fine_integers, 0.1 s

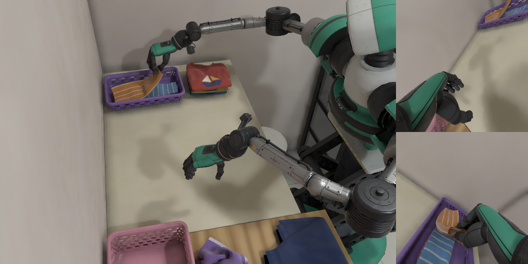R 647 -514 883, 33 -1 -95, 95 -3 33, 0, tips 16 34 125, 24 47 124, 3 48 126, -13 47 122, -28 49 110. L 566 69 905, 0 0 -100, -86 51 0, 60, tips 15 -9 124, 21 -85 125, 4 -84 126, -12 -85 122, -27 -87 109. Base. Camera 737 775 1772, -15 -70 -69, -98 20 0
64742,-51369,88334,20737,20026,3321,0,1617,3370,12478,2391,4657,12439,282,4803,12603,-1270,4697,12206,-2776,4945,10958,56639,6871,90451,15569,-27267,51,6035,1483,-916,12446,2089,-8479,12534,395,-8423,12559,-1242,-8472,12150,-2748,-8708,10897,0,0,0

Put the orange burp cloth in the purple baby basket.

63525,-51331,87309,20897,20465,2875,0,1737,5880,11556,1904,3553,11934,450,4074,12200,-1265,4770,12196,-2769,4942,10958,56640,6868,90451,15570,-27269,49,6005,1477,-946,12446,2094,-8539,12534,393,-8404,12556,-1239,-8515,12150,-2810,-8738,10954,0,0,0
